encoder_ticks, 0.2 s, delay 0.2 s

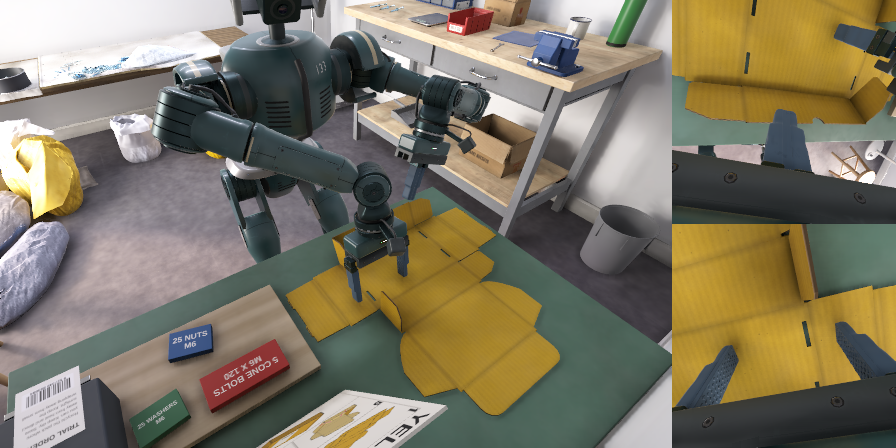R joints 111 16 -123 84 -78 61 -118, 553 -73 26, 23 0 -97, 1 -100 0, 100. L joints 73 39 -58 112 -94 91 -110, 441 85 104, 14 -37 -92, 0 -93 38, 0. Torso joints 279. Base. Camera 890 -380 580, -63 39 -67, 54 84 -1
3313,2231,654,3003,1161,2740,706,100,2880,2489,1391,3326,973,3085,800,0,279,0,0,2048

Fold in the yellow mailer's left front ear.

3295,2224,641,3001,1150,2720,714,100,2833,2603,1322,3570,754,3082,924,0,279,0,0,2048
